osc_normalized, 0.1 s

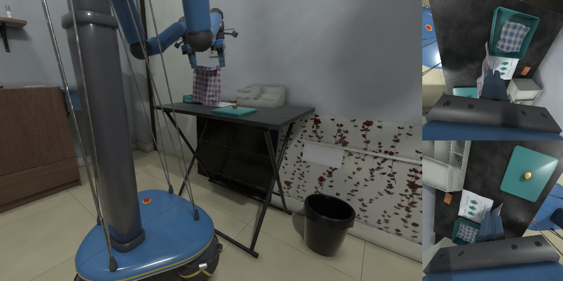R 509 -38 975, 21 -6 -98, -86 -49 -16, 2. L 509 172 973, 20 -9 -97, 98 0 20, 2. Base. Camera -422 -715 922, 74 60 -31, 63 -78 0

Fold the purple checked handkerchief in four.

[0.000, 0.000, 0.000, 0.000, 0.000, 0.000, 1.00, 0.000, 0.000, 0.000, 0.000, 0.000, 0.000, 0.93, 0.000, 0.000, 0.000]
